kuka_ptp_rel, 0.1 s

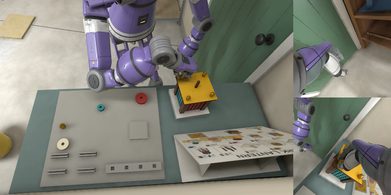R joints 63 21 -38 125 62 -94 -8, 382 24 993, 2 5 -100, 21 98 5, 7, tips 16 34 124, 24 55 125, 6 58 125, -11 43 56. L joints 31 35 -96 62 -17 -55 158, 168 302 471, -5 -6 -100, -64 -77 8, 40, tips 15 -19 124, 21 -74 125, 4 -74 125, -12 -75 122. Torso joints 449. Base. Camera 682 -299 1572, -41 22 -89, 43 90 2

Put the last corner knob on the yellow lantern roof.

R: PTP_REL {A1 -0.35, A2 0.17, A3 -0.10, A4 0.04, A5 -0.20, A6 0.29, A7 -0.21}
R: GRIP(0.0)
R: SET_thumb({thumb_x -1.1, thumb_y -1.0, thumb_z 1.0})
L: GRIP(40.2)
